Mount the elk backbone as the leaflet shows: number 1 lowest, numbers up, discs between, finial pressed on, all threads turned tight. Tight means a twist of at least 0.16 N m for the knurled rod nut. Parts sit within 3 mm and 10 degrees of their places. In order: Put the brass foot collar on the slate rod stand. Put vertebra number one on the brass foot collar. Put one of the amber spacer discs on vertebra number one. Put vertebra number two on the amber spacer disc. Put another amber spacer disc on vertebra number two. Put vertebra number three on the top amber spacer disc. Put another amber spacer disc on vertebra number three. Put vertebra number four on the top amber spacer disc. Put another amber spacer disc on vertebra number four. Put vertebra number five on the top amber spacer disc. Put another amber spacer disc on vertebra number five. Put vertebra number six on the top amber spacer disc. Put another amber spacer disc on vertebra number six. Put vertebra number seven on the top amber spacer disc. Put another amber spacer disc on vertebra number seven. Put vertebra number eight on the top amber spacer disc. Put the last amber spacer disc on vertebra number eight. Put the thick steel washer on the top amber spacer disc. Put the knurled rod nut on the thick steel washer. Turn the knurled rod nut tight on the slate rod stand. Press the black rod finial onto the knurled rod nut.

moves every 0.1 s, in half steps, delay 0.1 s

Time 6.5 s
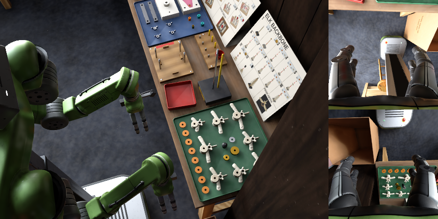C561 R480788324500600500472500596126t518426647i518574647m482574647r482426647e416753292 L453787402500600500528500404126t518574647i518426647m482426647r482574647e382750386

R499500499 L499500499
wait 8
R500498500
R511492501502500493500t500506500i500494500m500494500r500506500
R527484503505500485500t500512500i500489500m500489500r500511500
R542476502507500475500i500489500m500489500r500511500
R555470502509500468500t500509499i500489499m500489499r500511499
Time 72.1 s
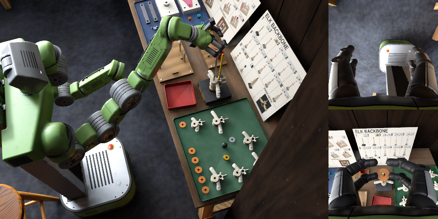C561 R540750459576561521527500404016t518482629i518514629m482520631r482480631e445760409 L422869472500600500528500404126t518574647i518426647m482426647r482574647e351832456

hold
hold
R497498497
Re504506502
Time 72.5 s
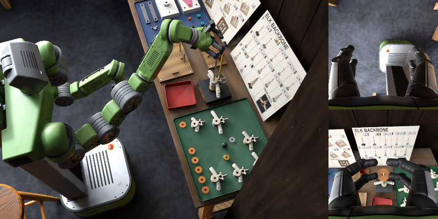C561 R541753459577560522527500404016t518482629i518514629m482520631r482480631e445764409 L422869472500600500528500404126t518574647i518426647m482426647r482574647e351832456

R496502496
R496506496
R497508497
R497506497
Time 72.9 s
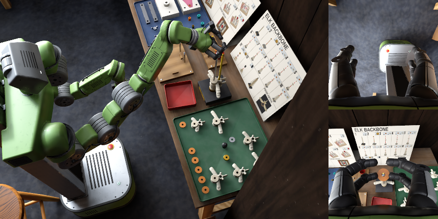C561 R541754459577560522527500404016t518482629i518514629m482520631r482480631e446765409 L422869472500600500528500404126t518574647i518426647m482426647r482574647e351832456

R497504497
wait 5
R497498497
hold
hold
R497516497
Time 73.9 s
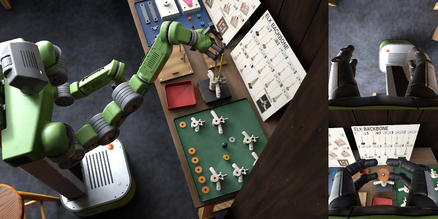C561 R541755459577560522527500404016t518482629i518514629m482520631r482480631e446767409 L422869472500600500528500404126t518574647i518426647m482426647r482574647e351832456

R497536497
R499560499
R499576499
R499586499
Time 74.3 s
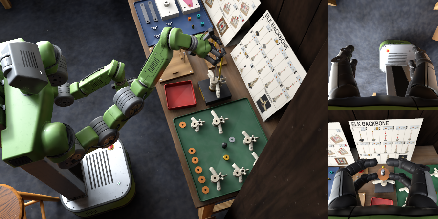C561 R540765459577560522528500404016t518482629i518514629m482520631r482480631e446774409 L422869472500600500528500404126t518574647i518426647m482426647r482574647e351832456

R499590496
R499592496
R499592499
R499592499
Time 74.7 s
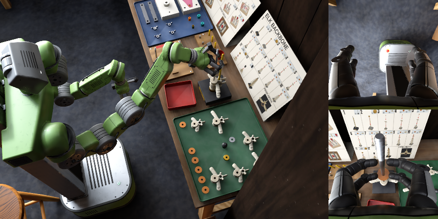C561 R540785459577560522528500404016t518482629i518514629m482520631r482480631e444792408 L422869472500600500528500404126t518574647i518426647m482426647r482574647e351832456

R499590499e489568491
R499582499
R497570497
R497548497
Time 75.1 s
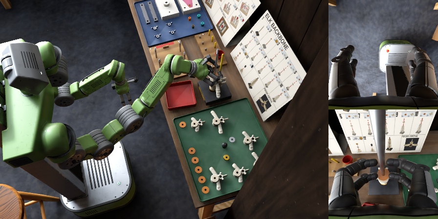C561 R541804459577560522527500404016t518482629i518514629m482520631r482480631e441806405 L422869472500600500528500404126t518574647i518426647m482426647r482574647e351833456

R499532499
R499516499t500498500i500503500m500497498r500503498
Rt500494501i500509501m500503499r500498499
R499500499t500491502i500513502m500507500r500494500
